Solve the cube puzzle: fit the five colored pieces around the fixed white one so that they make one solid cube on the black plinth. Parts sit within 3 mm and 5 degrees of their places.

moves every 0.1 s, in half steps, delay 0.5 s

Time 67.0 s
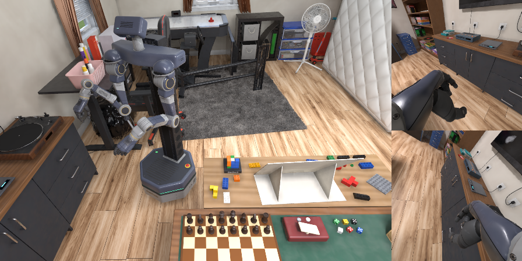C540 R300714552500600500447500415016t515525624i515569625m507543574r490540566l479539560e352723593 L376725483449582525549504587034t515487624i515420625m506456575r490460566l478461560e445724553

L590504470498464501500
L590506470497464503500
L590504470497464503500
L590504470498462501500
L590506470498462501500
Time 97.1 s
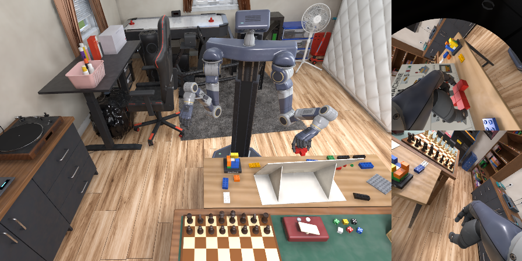C540 R477714520500600500470500405016t515525624i515569625m507543574r490540566l479539560e517723573 L630725472503597474599500510041t515492624i515416625m506455562r490457556l478458551e635721540

L392490514
L391490512498502501500
L392492511498502501500
L394492513500504503500
L394490510
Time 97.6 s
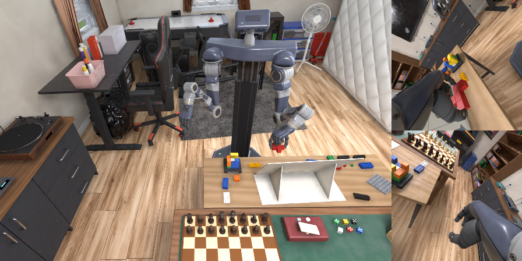C540 R476714520500600500470500405016t515525624i515569625m507543574r490540566l479539560e517723573 L600724478500597474600500501041t515492624i515416625m506455562r490457556l478458551e626723544

L393490505500502500500
L392492495500502500500e489476424
L397492482498502501500e481470417
L414496462
L444504445
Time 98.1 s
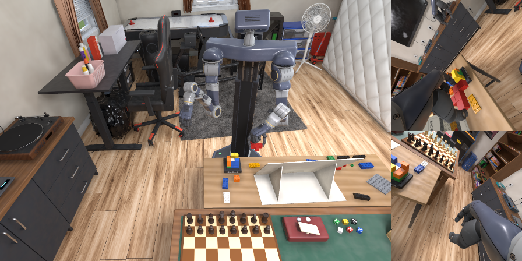C540 R476714520500600500470500405016t515525624i515569625m507543574r490540566l479539560e517723573 L569721481499597474600501497041t515492624i515416625m506455562r490457556l478458551e625722539

L474514444500500503500
L492522465
L501522486
hold
hold
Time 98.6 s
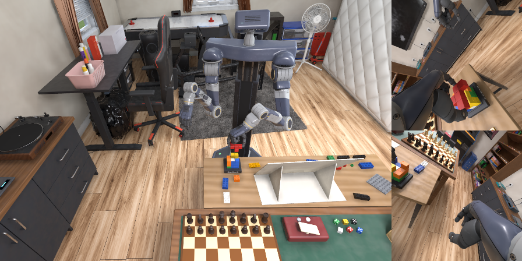C540 R476714520500600500470500405016t515525624i515569625m507543574r490540566l479539560e517723573 L543720479499597474600500495041t515492624i515416625m506455562r490457556l478458551e620715518

hold
hold
hold
hold
hold
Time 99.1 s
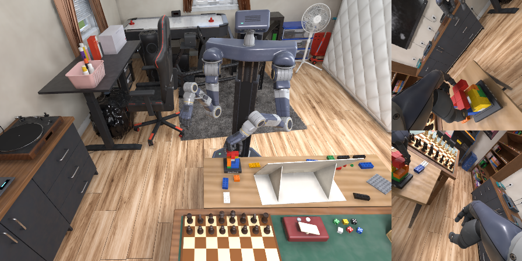C540 R476714520500600500470500405016t515525624i515569625m507543574r490540566l479539560e517723573 L537725470498597475600501495041t515492624i515416625m506455562r490457556l478458551e619714515

hold
L501500502
L503500500
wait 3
L501508502
L504516502499500498500
L504512502
hold
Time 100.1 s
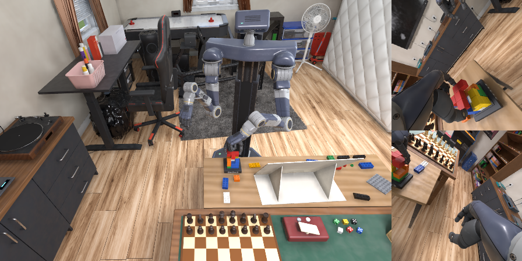C540 R476714520500600500470500405016t515525624i515569625m507543574r490540566l479539560e517723573 L538725469498597474600501496041t515492624i515416625m506455562r490457556l478458551e619714516

Lt502487500
hold
hold
L498498501
L498500501502500499500
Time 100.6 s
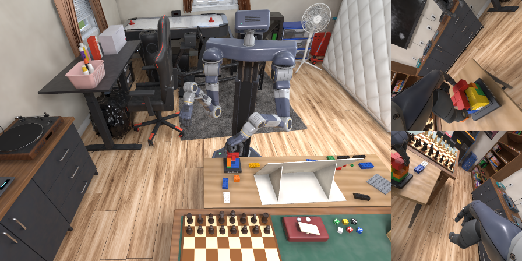C540 R476714520500600500470500405016t515525624i515569625m507543574r490540566l479539560e517723573 L538727469499596474600500496041t515492624i515416625m506455562r490457556l478458551e619715517

L498504501
L500508503
L501508502
L501506502
L501502502t499487499
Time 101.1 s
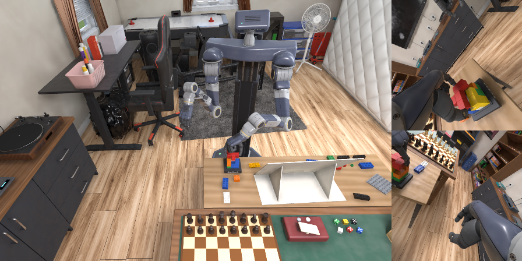C540 R476714520500600500470500405016t515525624i515569625m507543574r490540566l479539560e517723573 L538727469499597474600500495041t517492625i515416625m506455562r490457556l478458551e619715517

hold
hold
hold
hold
L501506502
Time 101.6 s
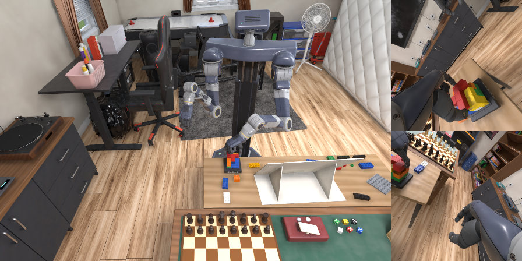C540 R476714520500600500470500405016t515525624i515569625m507543574r490540566l479539560e517723573 L538729469499597475600500496041t517492625i515416625m506455562r490457556l478458551e619715517

L501514502498502501500
L501516502
L503516503
L501510502
L501504502
hold
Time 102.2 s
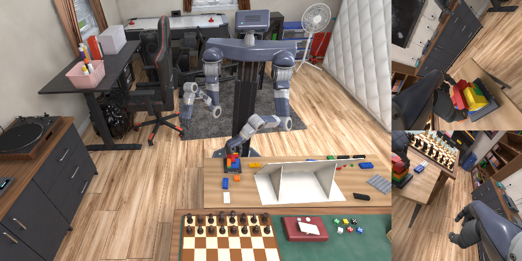C540 R476714520500600500470500405016t515525624i515569625m507543574r490540566l479539560e517723573 L538730469499597474600500495041t515492624i515416625m506455562r490457556l478458551e619715518

hold
hold
hold
hold
Lt501494500i500506500
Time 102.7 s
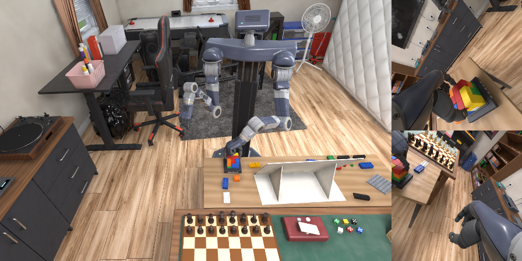C540 R476714520500600500470500405016t515525624i515569625m507543574r490540566l479539560e517723573 L538733469498597474600500495041t515492624i515416625m506455562r490457556l478458551e619716520

Lt501500500i500501500
Lt500501500i500499500
Lt500503500i500497500
Lt499503500i500496500
Lt500505500i500494500m500501503r500501502l500501501
Lt500503500i500496500m500501506r500504504l500500503
Lt500501500r500501505l500501504
L501494502m500500506r500501503
L501484502m500500506r500500502l501503504
L500474500r500500502l501502503
